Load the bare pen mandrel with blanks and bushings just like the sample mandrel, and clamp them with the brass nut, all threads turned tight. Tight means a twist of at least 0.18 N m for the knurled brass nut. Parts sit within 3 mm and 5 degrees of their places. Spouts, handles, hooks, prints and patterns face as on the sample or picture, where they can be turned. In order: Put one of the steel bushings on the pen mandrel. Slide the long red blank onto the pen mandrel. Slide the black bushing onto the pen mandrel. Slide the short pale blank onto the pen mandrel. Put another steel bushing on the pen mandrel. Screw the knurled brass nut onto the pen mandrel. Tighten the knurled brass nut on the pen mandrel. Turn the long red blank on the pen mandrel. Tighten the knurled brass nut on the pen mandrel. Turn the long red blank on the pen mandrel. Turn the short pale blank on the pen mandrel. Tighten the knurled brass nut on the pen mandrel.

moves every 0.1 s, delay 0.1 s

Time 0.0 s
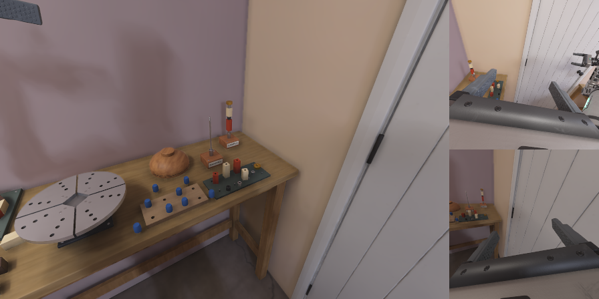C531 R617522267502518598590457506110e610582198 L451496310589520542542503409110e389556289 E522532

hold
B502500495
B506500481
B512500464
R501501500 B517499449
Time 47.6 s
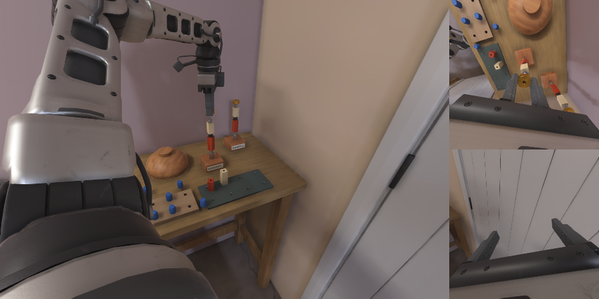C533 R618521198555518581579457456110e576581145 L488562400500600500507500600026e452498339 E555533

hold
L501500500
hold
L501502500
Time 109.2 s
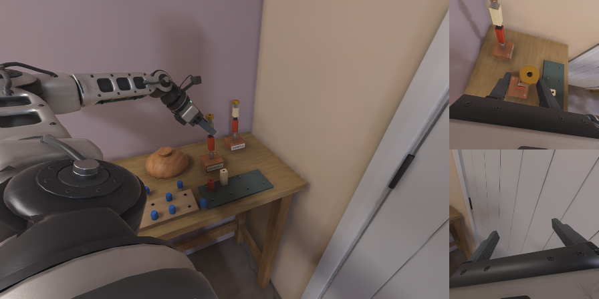C533 R618521198555518581579457456110e576582145 L489577401560575526540500408054e417526327 E555533

L501497500500499500500
L503489502499496500500
L503486503495489502500
L501490502488476504500
L499494502483466505500
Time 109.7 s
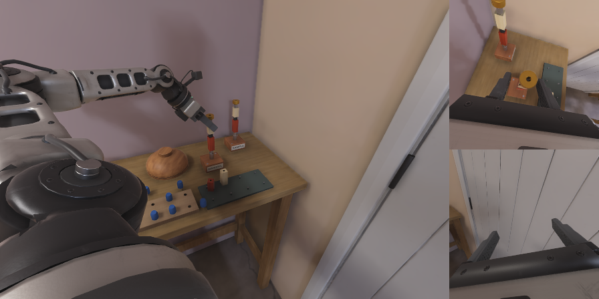C533 R618521198555518581579457456110e576582145 L490573402557577528547497412054e417525327 E555533

L498495502481461505500
L498495501481459506500
L497495500481459506500
L497495499481459506500
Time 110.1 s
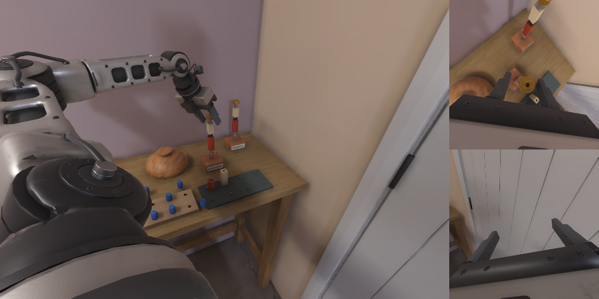C533 R618521198555518581579457456110e576582145 L489570402533589531587484453054e422524332 E555533

L498495499481459506500
L499495498481460506500
L499495497482462505500e540525522
L500495496484467505500e536513516
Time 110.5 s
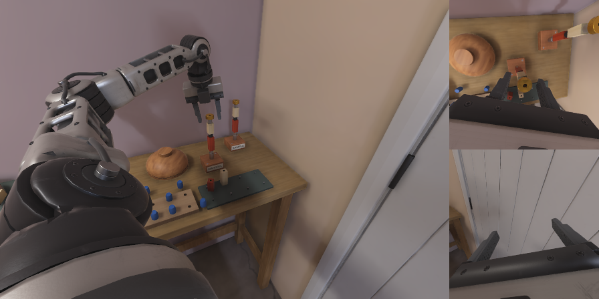C533 R618521198555518581579457456110e576582145 L488568402510598517598488516054e436536342 E555533

L500495497489476504500
L501498498493486503500
L500499499497494501500
hold
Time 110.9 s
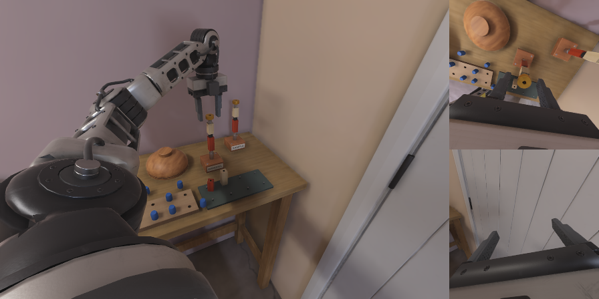C533 R618521198555518581579457456110e576582145 L488566401501600501585499552054e448539347 E555533

L500500500500500500500
hold
hold
L500500500500500500466
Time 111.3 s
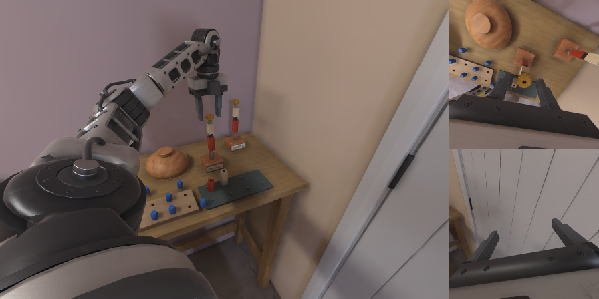C533 R618521198555518581579457456110e576582145 L488566401500600500584500554054e448540348 E555533

hold
hold
hold
L499500500500509500500
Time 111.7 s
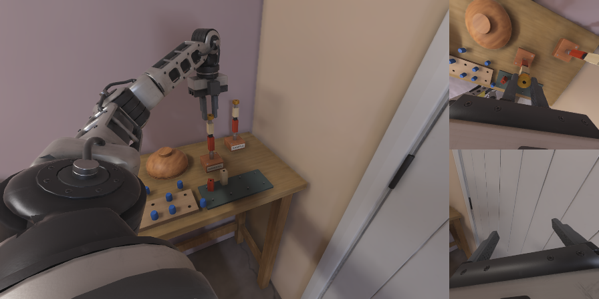C533 R618521198555518581579457456110e576582145 L488566401500600500584500554026e448539348 E555533

L499500500500529500493
L499500500500546500500
L499500500500552500504
L499500500500553500500
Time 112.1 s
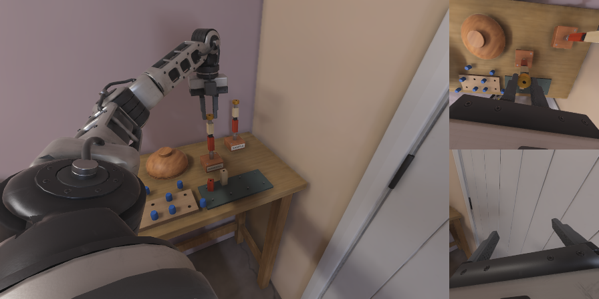C533 R618521198555518581579457456110e576582145 L488566401500600500599500517026e448539347 E555533

L499500500500554500500
L499500500501554500500
L499500500501553500500
L499500500500553500500
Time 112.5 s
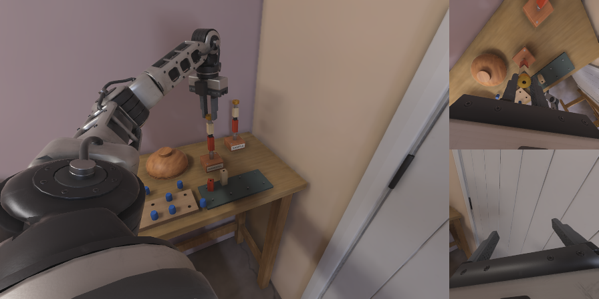C533 R618521198555518581579457456110e575582145 L488566401500600500581500441026e448539347 E555533

L499500500500554500500
L499500500501555500500
L499500500501555500500
L499500500500555500500
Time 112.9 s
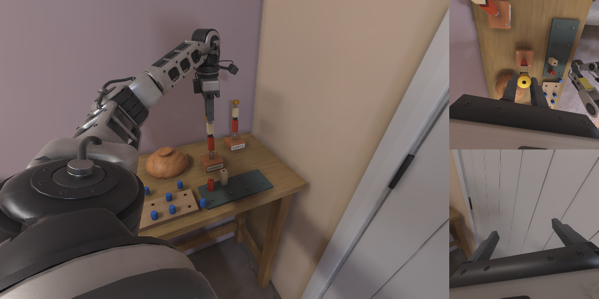C533 R618521198555518581579457456110e575582145 L488566401500600500514500401026e447538347 E555533

L499500500500556500500
L499500500500556500500
L500500500500557500500
L500500499500549500500
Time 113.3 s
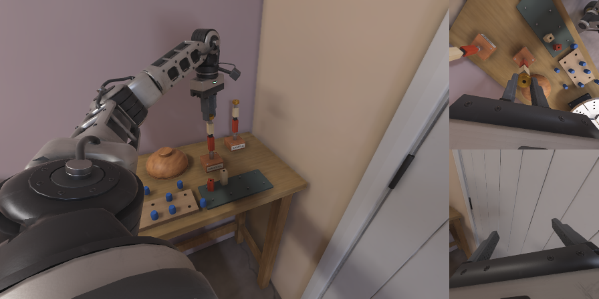C533 R618521198555518581579457456110e576582145 L488566401500600500440500420027e447538347 E555533

L500500498501529500490
hold
L500500499
hold
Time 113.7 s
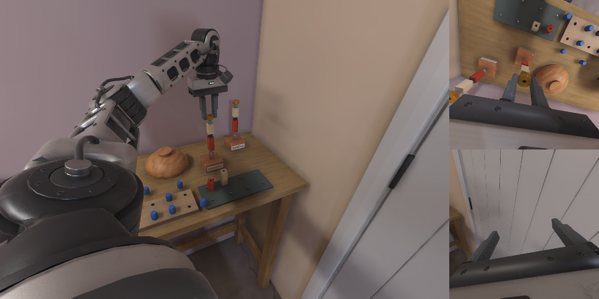C533 R618521198555518581579457456110e576582145 L488566401500600501412500452026e447538347 E555533

L500500499499503500504
hold
hold
L500500499500502500500
hold
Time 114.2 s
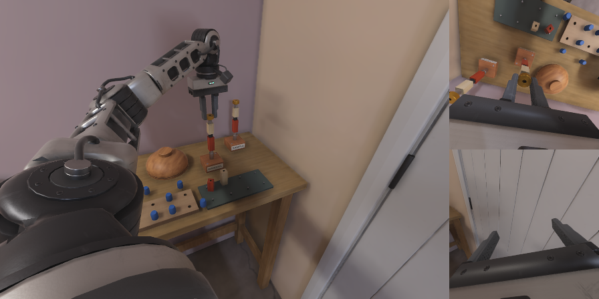C533 R618521198555518581579457456110e576582145 L488566401500600500412500453026e447538347 E555533

hold
L500500499500519500500
L500500499500534500500
L500500499500527500490
L500500499500513500490
